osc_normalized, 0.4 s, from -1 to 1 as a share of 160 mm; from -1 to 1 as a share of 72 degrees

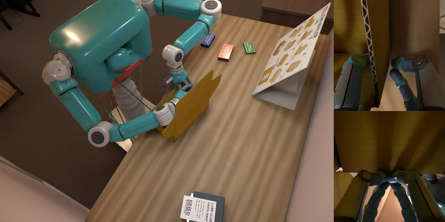R 485 102 98, 3 99 -16, -72 14 68, 1, tips 0 -6 121, 3 0 120, 0 8 123, -7 0 122. L 394 101 31, 15 0 -99, -73 -67 -11, 19, tips 0 13 120, 16 0 119, 0 -19 120, -10 0 118. Base. Camera 890 -416 939, -43 34 -83, 75 66 -12

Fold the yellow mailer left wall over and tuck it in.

[0.004, 0.015, -0.016, 0.000, 0.000, 0.000, 1.00, 0.000, -0.009, 0.000, 0.016, 0.000, 0.012, 0.000, 0.013, 0.013, -0.013, 0.000, 0.008, 0.001, 0.001, -0.011, 0.000, 0.000, 0.000, 0.99, 0.000, -0.015, 0.000, -0.015, 0.000, 0.000, 0.000, 0.015, 0.000, 0.015, 0.000, 0.003, 0.000, 0.000, 0.000]
